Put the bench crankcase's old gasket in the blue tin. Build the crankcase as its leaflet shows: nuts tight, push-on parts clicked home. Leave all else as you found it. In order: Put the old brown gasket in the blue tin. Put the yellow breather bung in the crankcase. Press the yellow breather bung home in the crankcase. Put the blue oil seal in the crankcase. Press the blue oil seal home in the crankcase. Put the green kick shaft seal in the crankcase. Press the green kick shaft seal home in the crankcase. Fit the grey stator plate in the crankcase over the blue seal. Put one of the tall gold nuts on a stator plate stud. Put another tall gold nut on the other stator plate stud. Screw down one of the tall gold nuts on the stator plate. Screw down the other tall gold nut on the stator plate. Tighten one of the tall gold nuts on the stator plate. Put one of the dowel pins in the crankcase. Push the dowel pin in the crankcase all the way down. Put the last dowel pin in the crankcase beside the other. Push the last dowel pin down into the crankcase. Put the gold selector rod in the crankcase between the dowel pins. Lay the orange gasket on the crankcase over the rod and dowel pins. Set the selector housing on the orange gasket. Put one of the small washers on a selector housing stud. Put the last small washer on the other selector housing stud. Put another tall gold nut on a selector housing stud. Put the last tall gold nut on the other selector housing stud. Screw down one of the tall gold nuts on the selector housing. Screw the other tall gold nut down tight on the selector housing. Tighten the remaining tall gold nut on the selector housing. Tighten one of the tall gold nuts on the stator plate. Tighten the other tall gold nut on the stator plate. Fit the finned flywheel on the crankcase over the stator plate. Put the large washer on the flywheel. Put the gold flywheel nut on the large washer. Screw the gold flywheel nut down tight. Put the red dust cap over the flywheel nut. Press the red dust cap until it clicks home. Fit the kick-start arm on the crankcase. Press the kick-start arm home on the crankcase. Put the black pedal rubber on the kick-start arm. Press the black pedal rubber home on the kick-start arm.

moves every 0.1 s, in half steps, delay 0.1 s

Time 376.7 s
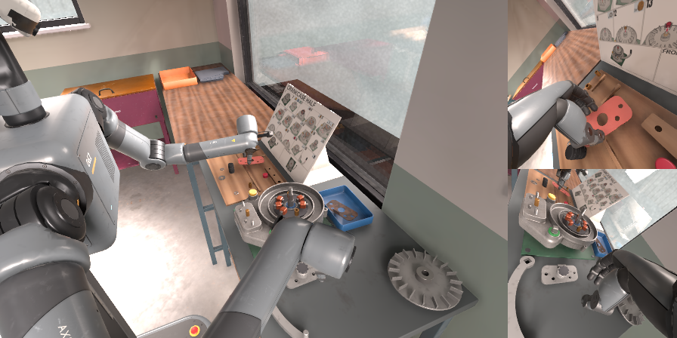C535 R532643347501600499535500594030t517524623i526570625m506570624r487541566e465591258 L484662496493600497513498401039t516484624i526430625m506427624r487459562e402626453

L502476431501530497500e466510498
L501474422499534498500e468510494
L503474421499536498500
L503474421499538498500
L503474421499536498500
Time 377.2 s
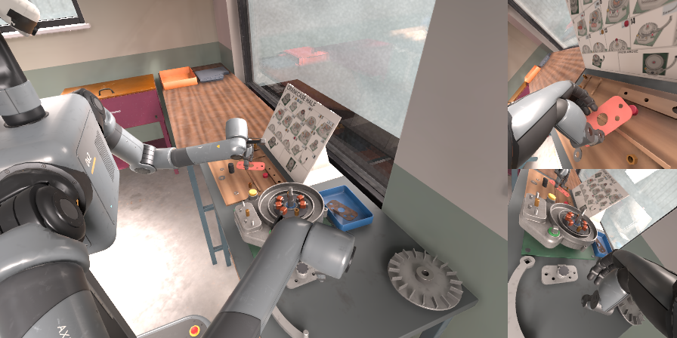C535 R531643347501600499535500594030t517524623i526570625m506570624r487541566e465591258 L484655475495600500480499402039t516484624i526430625m506427624r487459562e394629452

L502474419499536498500
L502474419499536498500
L502474419500536500500e492500502
L504474418499536498500e496498505
L504476418499536498500
